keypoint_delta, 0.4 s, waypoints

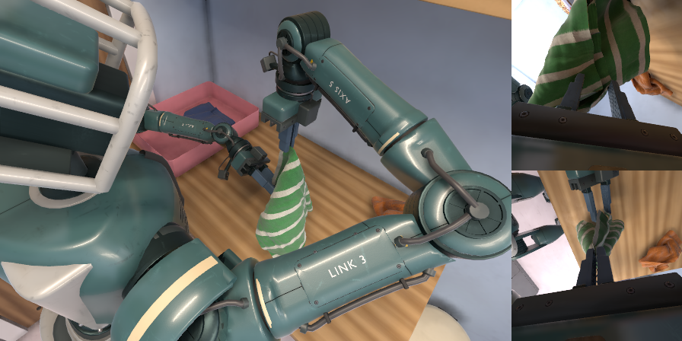R 69 361 420, -1 100 3, 72 -1 69, 4. L 61 545 460, 66 25 -70, 50 55 67, 39. Base. Camera 1475, 1 72 69, 100 -2 0

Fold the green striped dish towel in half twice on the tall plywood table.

R499500500498499496504499502 L497497497492493490507509510 B500500500
